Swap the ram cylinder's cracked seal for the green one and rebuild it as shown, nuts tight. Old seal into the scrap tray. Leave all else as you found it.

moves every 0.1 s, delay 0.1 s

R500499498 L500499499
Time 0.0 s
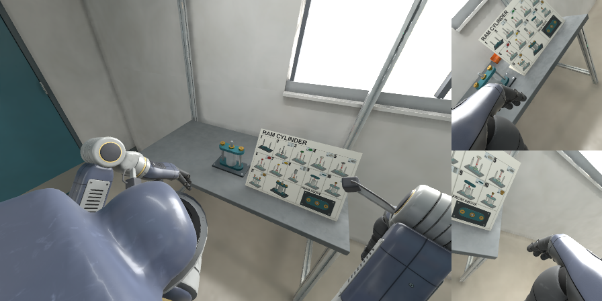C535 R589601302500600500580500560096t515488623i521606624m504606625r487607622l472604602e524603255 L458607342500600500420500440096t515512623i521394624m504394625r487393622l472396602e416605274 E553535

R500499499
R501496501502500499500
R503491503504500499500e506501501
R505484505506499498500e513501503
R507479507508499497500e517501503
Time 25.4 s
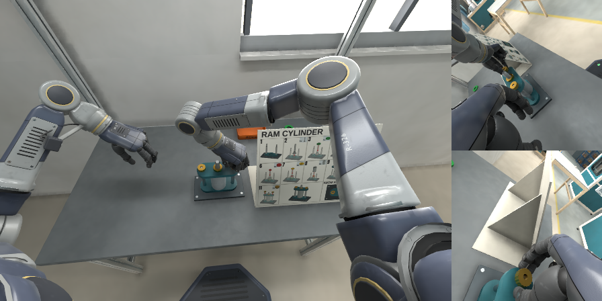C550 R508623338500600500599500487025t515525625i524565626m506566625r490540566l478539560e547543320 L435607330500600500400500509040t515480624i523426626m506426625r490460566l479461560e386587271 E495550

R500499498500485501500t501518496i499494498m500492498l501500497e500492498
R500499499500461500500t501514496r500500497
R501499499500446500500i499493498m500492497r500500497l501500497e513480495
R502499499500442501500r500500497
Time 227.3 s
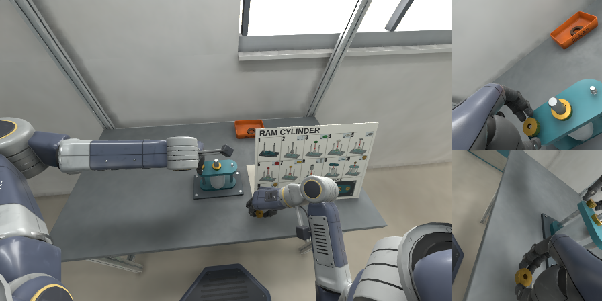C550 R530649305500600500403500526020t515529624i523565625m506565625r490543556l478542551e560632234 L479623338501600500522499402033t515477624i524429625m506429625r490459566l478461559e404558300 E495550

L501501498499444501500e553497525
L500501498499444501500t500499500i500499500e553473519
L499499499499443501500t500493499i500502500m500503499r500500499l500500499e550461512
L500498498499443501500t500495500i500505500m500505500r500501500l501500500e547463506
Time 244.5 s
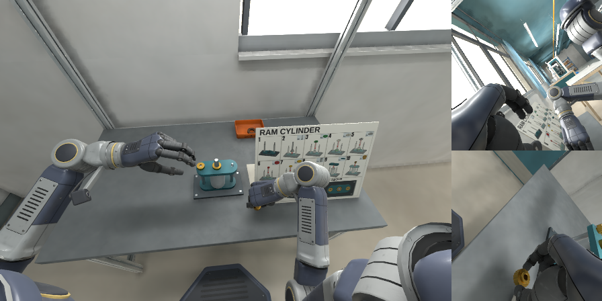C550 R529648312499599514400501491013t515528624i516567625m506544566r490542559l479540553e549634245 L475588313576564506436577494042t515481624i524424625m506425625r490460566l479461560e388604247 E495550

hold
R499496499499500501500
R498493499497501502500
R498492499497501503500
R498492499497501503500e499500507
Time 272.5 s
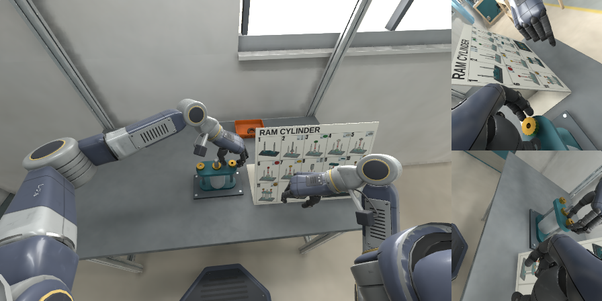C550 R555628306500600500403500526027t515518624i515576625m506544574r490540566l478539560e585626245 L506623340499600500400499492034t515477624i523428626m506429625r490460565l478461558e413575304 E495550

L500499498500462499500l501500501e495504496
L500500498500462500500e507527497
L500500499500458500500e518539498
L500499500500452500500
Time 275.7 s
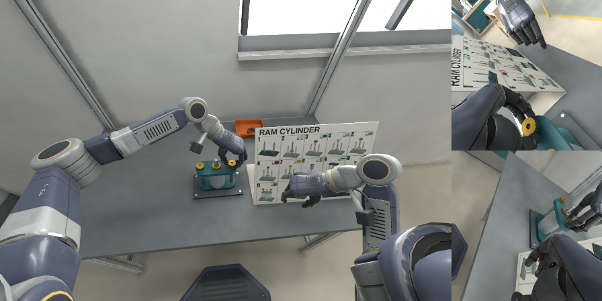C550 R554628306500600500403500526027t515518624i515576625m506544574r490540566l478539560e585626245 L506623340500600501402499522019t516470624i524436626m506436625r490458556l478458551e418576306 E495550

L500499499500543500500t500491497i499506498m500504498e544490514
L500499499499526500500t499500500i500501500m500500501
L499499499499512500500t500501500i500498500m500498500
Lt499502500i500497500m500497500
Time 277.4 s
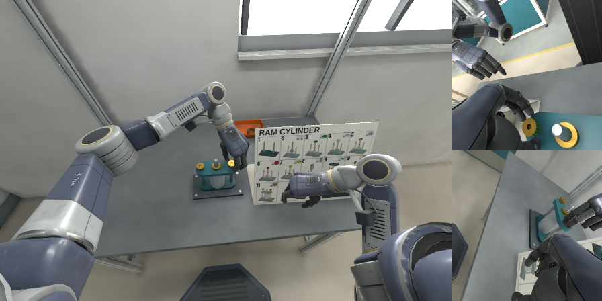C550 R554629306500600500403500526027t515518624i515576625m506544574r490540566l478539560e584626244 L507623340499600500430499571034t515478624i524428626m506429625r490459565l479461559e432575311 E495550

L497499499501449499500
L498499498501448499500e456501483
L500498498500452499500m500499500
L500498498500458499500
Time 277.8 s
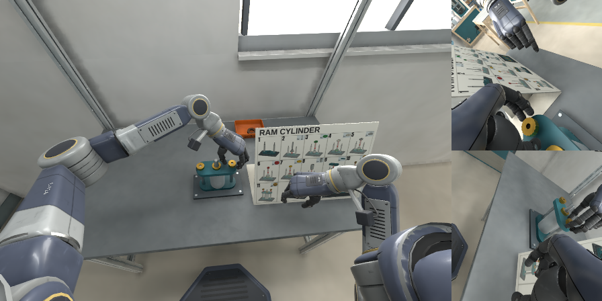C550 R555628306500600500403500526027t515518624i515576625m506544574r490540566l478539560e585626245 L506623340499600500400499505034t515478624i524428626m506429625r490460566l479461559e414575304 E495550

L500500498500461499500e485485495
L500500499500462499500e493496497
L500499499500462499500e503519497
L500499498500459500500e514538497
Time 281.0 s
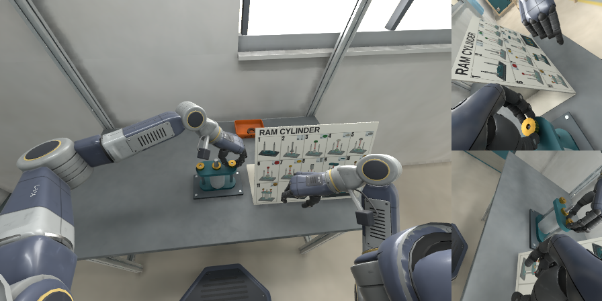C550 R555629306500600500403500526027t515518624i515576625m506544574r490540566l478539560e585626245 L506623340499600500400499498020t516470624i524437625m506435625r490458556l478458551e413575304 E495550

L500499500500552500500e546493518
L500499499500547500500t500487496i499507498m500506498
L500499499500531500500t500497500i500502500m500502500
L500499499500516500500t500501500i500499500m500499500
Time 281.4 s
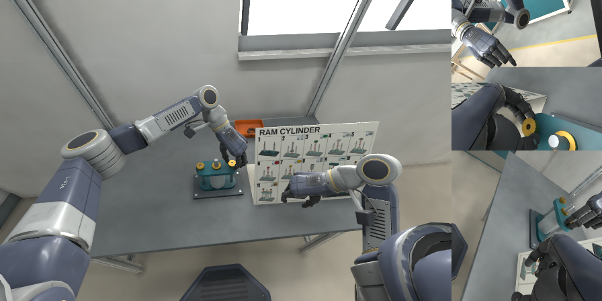C550 R554628306500600500403500526027t515518624i515576625m506544574r490540566l478539560e585626245 L506623340500600501424500565020t516471624i524436625m506435625r490458556l478458551e431574311 E495550

L500499499500507501500t499502500i500498500m500497500
Lt499503500i500497500m500496500
Lt499504500i500495500m500495500r500500501l500500501
Lt499504500r500500503l500501504
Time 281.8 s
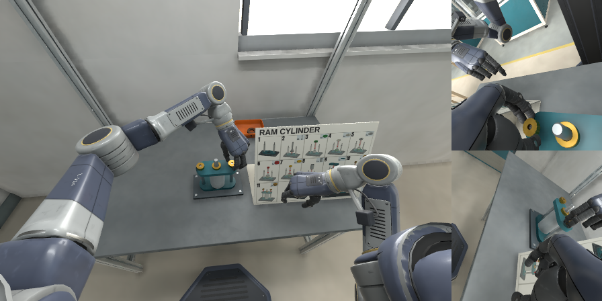C550 R555628306500600500403500526027t515518624i515576625m506544574r490540566l478539560e585626245 L507623340500600500435500576026t517474624i524434625m506433625r490458556l478458551e436573312 E495550

Li499497500r500501503l501503504
Lt499501500r500502506l500501504
L498500499r500501505l500500503
L497500499i500499500l500500503
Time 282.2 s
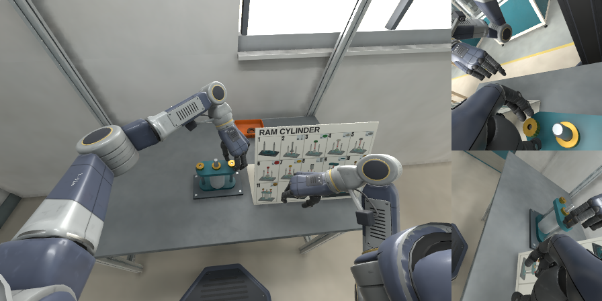C550 R554628306500600500403500526027t515518624i515576625m506544574r490540566l478539560e585626245 L507623340500600500435500576034t516478624i524429625m506429625r490459560l478461555e436573312 E495550

Lr500500502
Lr500500502l501500502
hold
L500500498500499500500l501500501
L500500499500484500500r500501501e484504496
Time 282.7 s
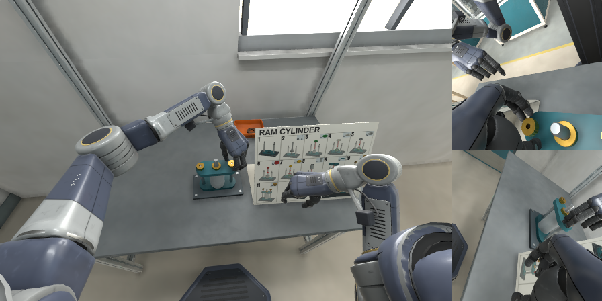C550 R554628306500600500403500526027t515518624i515576625m506544574r490540566l478539560e585626245 L506623340500600500435500576034t515478624i523429625m506429625r490459565l478460559e436573312 E495550

L499500499500463500500e461507489
L497499499500450500500
L498498498501447499500e453504482
L500499498501451499500
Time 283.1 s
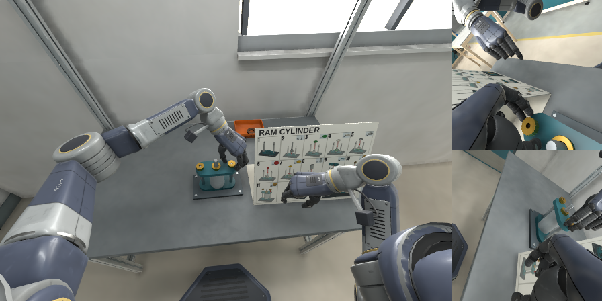C550 R554629306500600500403500526027t515518624i515576625m506544574r490540566l478539560e585626245 L506624340499600500404499529034t515478624i523429625m506429625r490460566l479461559e418576306 E495550

L500498498500457499500
L500499498500460499500e481485493
L500500498500461499500e490491496
L500499498500462499500e501513497
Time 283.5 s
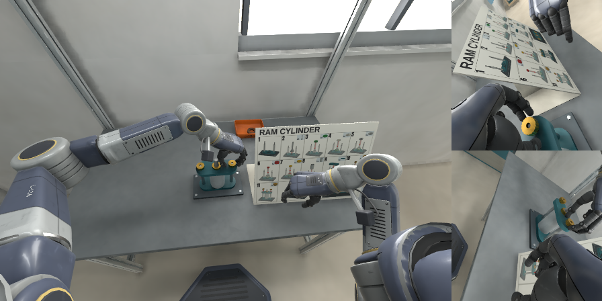C550 R554628306500600500403500526027t515518624i515576625m506544574r490540566l478539560e585626245 L506623340499600500407499464034t515478624i523429625m506429625r490460566l479461559e409572302 E495550

L501499498500461500500e511534497
L500499500500456500500e522536500
L500499500500450500500
L500500499500448501500
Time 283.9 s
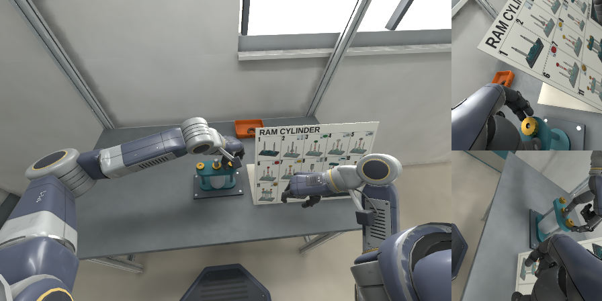C550 R555628306500600500403500526027t515518624i515576625m506544574r490540566l478539560e585626245 L506623340500600499438500422034t515478624i524429625m506429625r490460566l479461559e413583302 E495550

L500500499500447501500t500499500i500501500
L500500500500446501500t500493499i500504499m500503499r500500499e552503514
L500500499500447501500t500496500i500504500m500504500r500499500
L500500498500452501500t500496500i500504500m500509500e550501506
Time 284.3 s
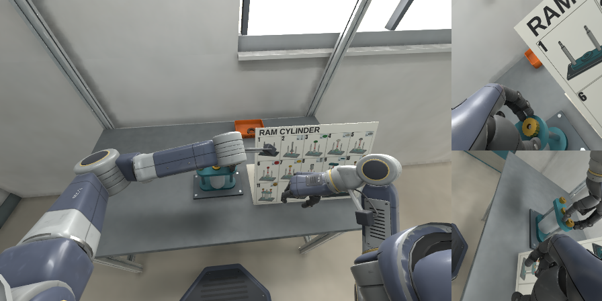C550 R554629306500600500403500526027t515518624i515576625m506544574r490540566l478539560e585626245 L506623340501600500513499401031t515476624i524430625m506430625r490460566l479461559e432586307 E495550

L499501497499456501500t500502500i500504500m500504500e540481510
L499500498499468501500i500505500m500504500e525471511
L499498499500486501500m500499500
Lt500499500i500499500m500501500
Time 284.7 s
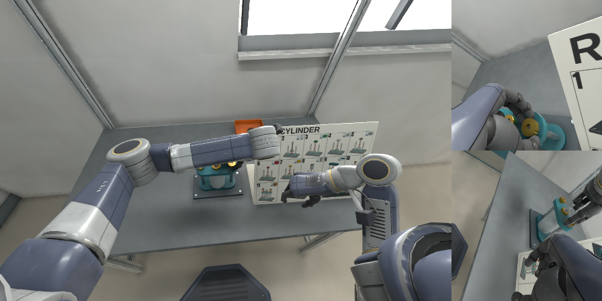C550 R554629306500600500403500526027t515518624i515576625m506544574r490540566l478539560e585626245 L506623340501600500569500427025t515475624i524435625m506434625r490459566l479461559e448580311 E495550

Lt501491499i499503499m500504498r500500499l500500499
L499499498500513500500t501485497i499506498m500507497r500500497l500500497e488488503
L499500499500534500500t502480494i499510497m499510496e468480504
L499500499500548500500t501482494r500500497l501499497
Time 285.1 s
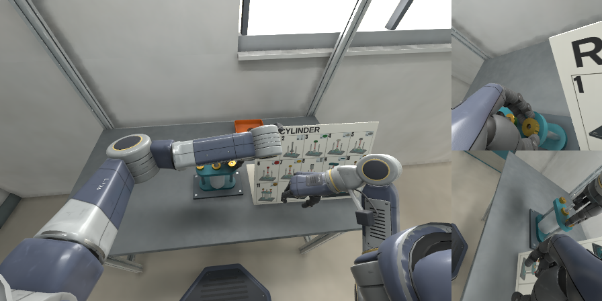C550 R554629306500600500403500526027t515518624i515576625m506544574r490540566l478539560e584626245 L506623340500600500565500424021t516472624i523435625m506435625r490459565l479461558e447578312 E495550

L498499498500551500500t501481494i499511497m500511496r500500497
L498499499500551500500l501499498
L499500499500552500500r500500497l500500498
L499499498500550500500l500500498e456496484
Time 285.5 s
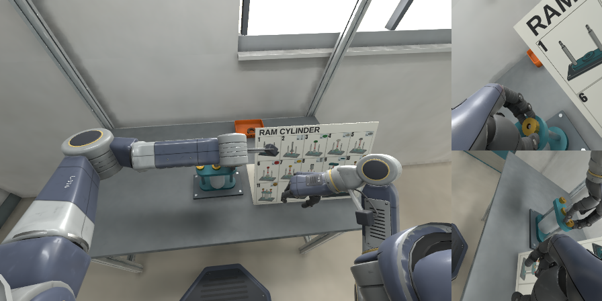C550 R554629306500600500403500526027t515518624i515576625m506544574r490540566l478539560e585626245 L506623340499600500496500400020t516471624i524437625m507436625r490460561l479459555e426574309 E495550

L499499498499546499500r500499497l500500498
L499500498499543499500
L499500498500540499500
L499499499500538499500r500499498l500499499
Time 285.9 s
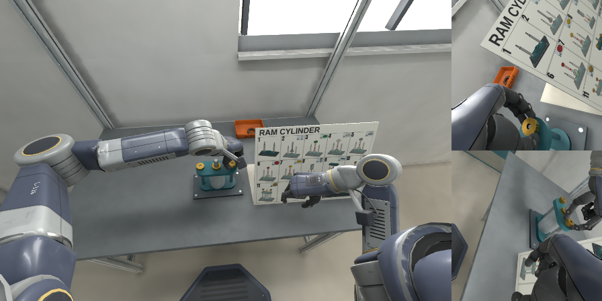C550 R555629306500600500403500526027t515518624i515576625m506544574r490540566l478539560e585626244 L506624340499600500426500433020t516471624i525436625m507436625r490459558l479459552e410572303 E495550

L499500499499538500500
L499500499499539500500
L499500499499540500500e515510506
L498500499499544500500
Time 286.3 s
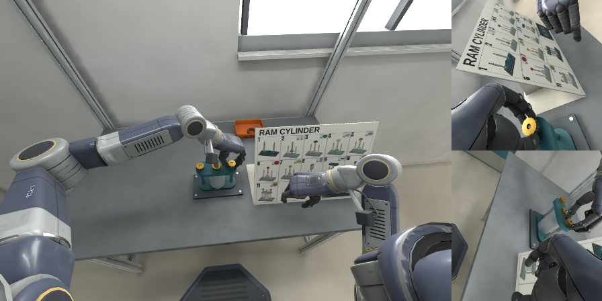C550 R554629306500600500403500526027t515518624i515576625m506544574r490540566l478539560e585626245 L506624340499600501403499478020t515471624i525436625m507436625r490458556l478458551e411575303 E495550

L498500499500549500500
L499500499500552500500e544495518
L499500499499551500500t501485496i498509497m499508497r500499499
L499499499500536500500t500494499i499503499m500503499r500499500
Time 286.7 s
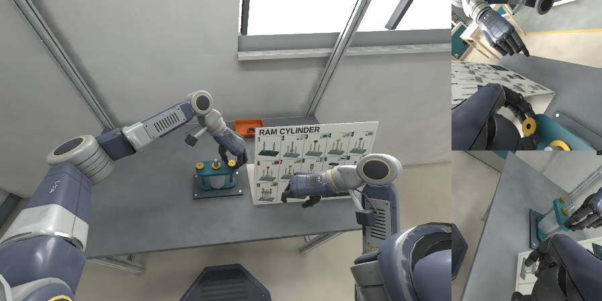C550 R554628306500600500403500526027t515518624i515576625m506544574r490540566l478539560e585626245 L506623340500600501412500547020t515471624i525436625m507436625r490458556l478458551e425576309 E495550

L499499499500519500500t500501500i500499500m500499500r500501500
L498500499500508500500t500501500i500498500m500498500r500501500
Lt500503500i500497500m500497500
Lt500504500i500496500m500496500
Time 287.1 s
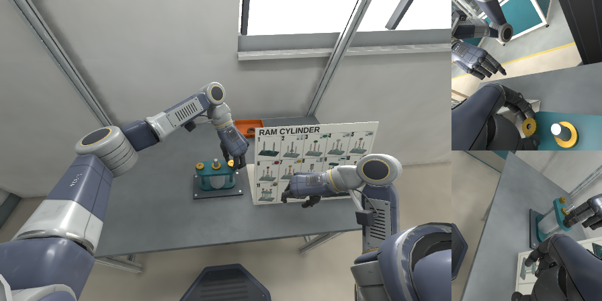C550 R554629306500600500403500526027t515518624i515576625m506544574r490540566l478539560e585626245 L506623340501600500435500576023t516473624i525434626m506434625r490458556l478458551e435574312 E495550

Lt500504500i500495500m500495500r500501504l500501503
hold
L500499498500492500500i499498500r500501507l501503504
L499499498500471501500t500501500l501501504e470504493
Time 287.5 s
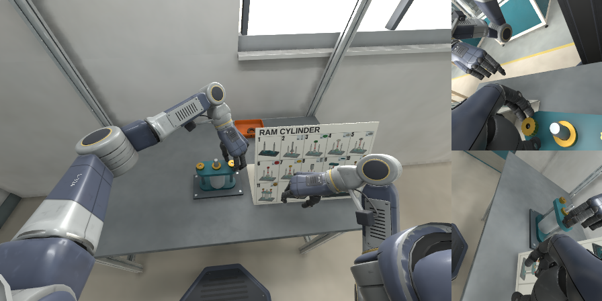C550 R554628306500600500403500526027t515518624i515576625m506544574r490540566l478539560e585626245 L506624340500600500434500575033t515477624i524429625m506428625r490459560l478460554e434574311 E495550

L498499499501454500500r500500504l500501504
L498499499501448499500e453506483
L499499498500449499500r500500502l500500502
L500499498500454499500
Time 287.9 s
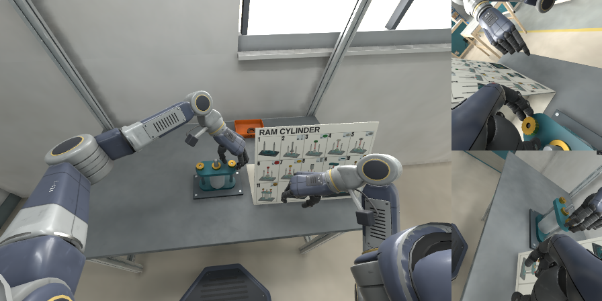C550 R554628306500600500403500526027t515518624i515576625m506544574r490540566l478539560e585626245 L506624340499600501404499527034t515477624i524429625m506428625r490460565l478461558e419576306 E495550

L501499498500459499500e479487492
L501499498500461499500e487485496
L500499498500462499500e495504496
L500499498500462500500e505527496
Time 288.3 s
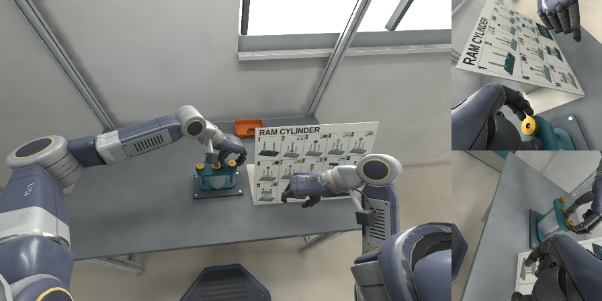C550 R554629306500600500403500526027t515518624i515576625m506544574r490540566l478539560e585626245 L506624340499600500407499463034t515477624i524429625m506428625r490460566l478461559e409572303 E495550

L500499499500458500500e517539498
L500499500500452500500
L500500500500448501500
L500500499500447501500t500499500i500502500m500502500
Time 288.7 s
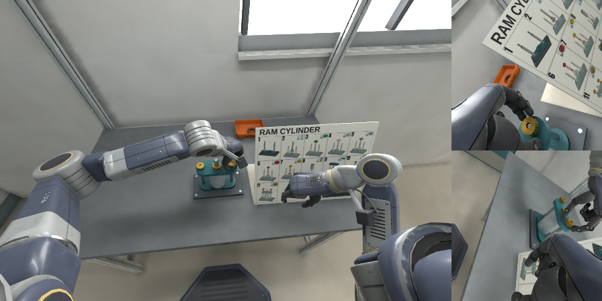C550 R555628306500600500403500526027t515518624i515576625m506544574r490540566l478539560e585626245 L506623340500600499456500410034t515477624i524429625m506428625r490460566l478461559e420584304 E495550

L500500499500447501500t500497500
L500500499500447501500t499500500i500501500m500501500e554503511
L500500499500450501500t500493500i500505500m500505500
L499500498500454501500t500497500i500505500m500505500e545495506
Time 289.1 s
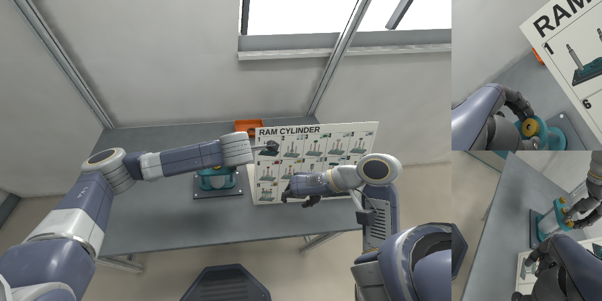C550 R554628306500600500403500526027t515518624i515576625m506544574r490540566l478539560e585626245 L506623340501600500524499403031t515476624i524430625m506430625r490460566l478461559e435586308 E495550

L499501497499462501500t500496500i500505500m500505500e532474511
L499499499500479501500t500503500i500505500m500505500e516474509
L498498499500493501500t500495499i500503499m500503499
Lt501486496i499505498m500506497r500500497l501499498
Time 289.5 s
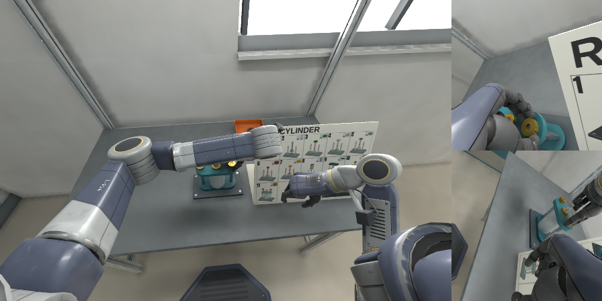C550 R554629306500600500403500526027t515518624i515576625m506544574r490540566l478539560e584626245 L506624340500600501570500429024t515473624i524436626m506434626r490460566l478461559e448580311 E495550

L500499498499507500500t502478493i498509496m499509495e494493502
L499499499500526500500t502480494r500500497l501500497e476483504
L498499499500543500500i499511497m500510497r500500497l500500498e458482502
L498499498500551500500t501481494m500509497l500500498
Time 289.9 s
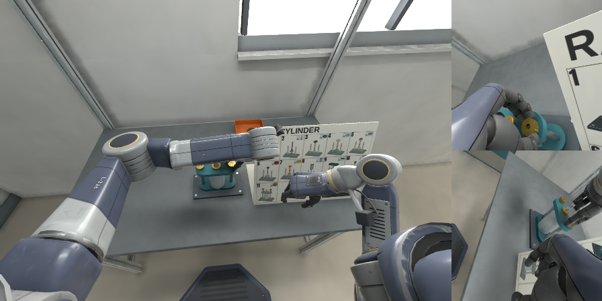C550 R554629306500600500403500526027t515518624i515576625m506544574r490540566l478539560e584626245 L506624340500600500558500418020t515471624i523436625m506436624r490460563l479460557e444576312 E495550

L498499498500552500500r500500497l500500498
L499499499500552500500r500500497l500499498
L499499499500551500500
L499499498500548499500t499481494r499499497l500499498e461497484
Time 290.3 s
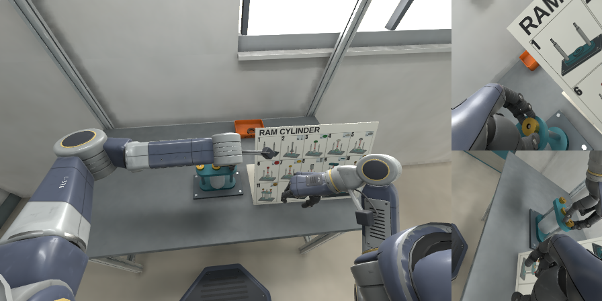C550 R554629306500600500403500526027t515518624i515576625m506544574r490540566l478539560e585626245 L506624340499600500484500401019t516471624i524436625m506437625r491460560l479460554e423573309 E495550

L499499498499545499500
L499500498500542499500
L499499499500540499500t495483495i498513496r500499499l500499498
L498499500500539499500
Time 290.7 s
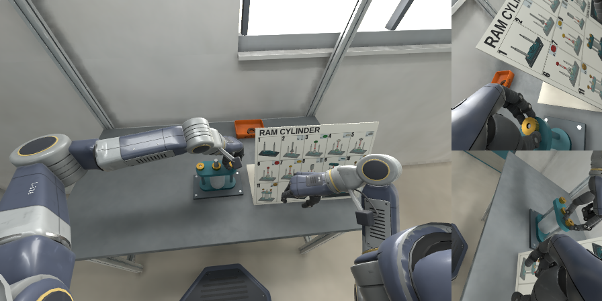C550 R554629306500600500403500526027t515518624i515576625m506544574r490540566l478539560e585626245 L506624340499600500421499439018t520469624i524436625m505436625r490459557l478459552e409572303 E495550

L499499500500539499500t492484494m501510496r500498499
L499499499500540499500
L499499498500544500500t493482494m501507497
L499500498500548500500e532504515
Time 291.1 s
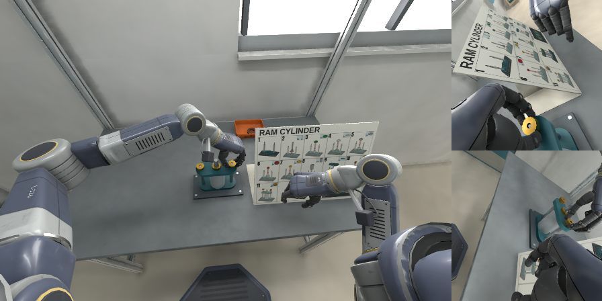C550 R554629306500600500403500526027t515518624i515576625m506544574r490540566l478539560e585626244 L506624340500600501401500486019t519470624i525435626m505437625r490457556l478458551e412575303 E495550

L500500497499552500500
L499500497499553500500
L498499495499541500500t501484495i497516495m500504498e540491513
L497499494499520501500t505484495i497519494m500504499
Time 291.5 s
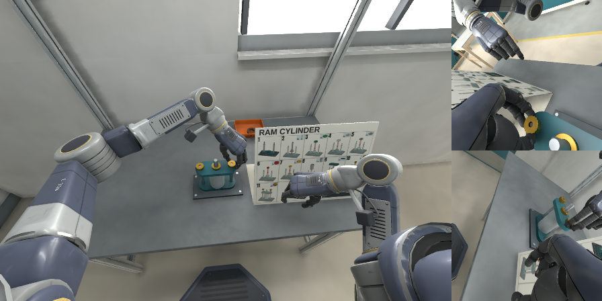C550 R554628305500600500403500526027t515518624i515576625m506544574r490540566l478539560e584626244 L506624341501600501418500557015t510467623i525434626m506441623r490457556l478458551e428575309 E495550

L495499495500506501500
Lt509483495i498516495
hold
Lt505491498i498508498m500501500
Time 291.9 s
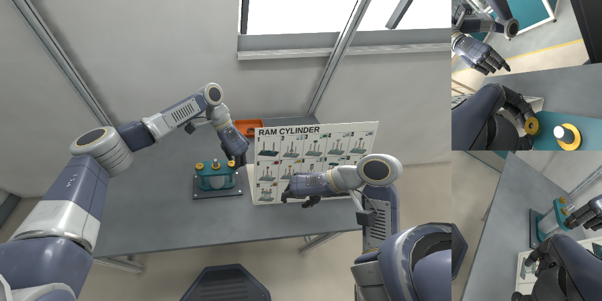C550 R554628305500600500403500526027t515518624i515576625m506544574r490540566l478539560e584626244 L507623340501600500429501570014t508468623i525436626m506442624r490457556l478458551e433573311 E495550

Lt499500500i499500500m500500499
Lt500501500i500499500m500499500
Lt501502500i500498500m500498500
Lt502503500i500497500m500497500
Lt504508500i500493499m500491500r500501502l500501501
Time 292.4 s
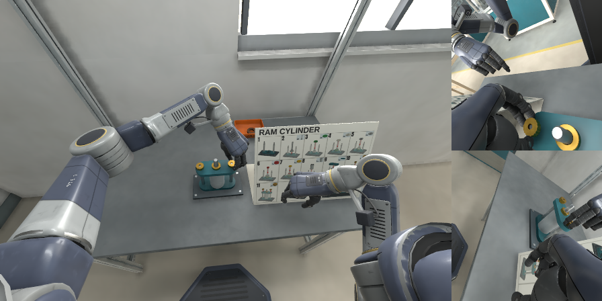C550 R554628305500600500403500526027t515518624i515576625m506544574r490540566l478539560e584626245 L506623340501600500429501571019t506470623i524434626m505439624r490457556l478458551e433573311 E495550

Lt507510500i500493499m501489500r500503503l501503503
Lt506507501m501489500r500502506l500501504
Lt504503501m501496501r500501504l500501503
Lt502500501l501501506
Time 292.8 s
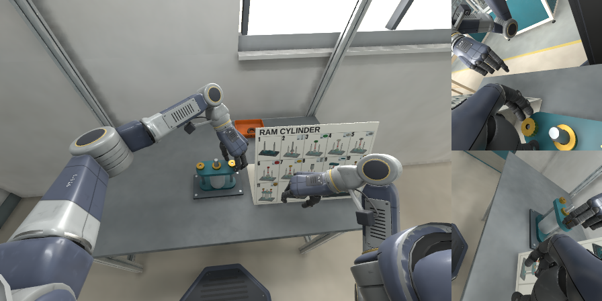C550 R554628306500600500403500526027t515518624i515576625m506544574r490540566l478539560e585626245 L506623340500600500429500571038t513480623i524427625m506427624r490460559l478460553e433573311 E495550

L499493499r500500502
L499482499m500501500r500500502
L495473498500498500500r500500502
L487468496500494500500r500500502
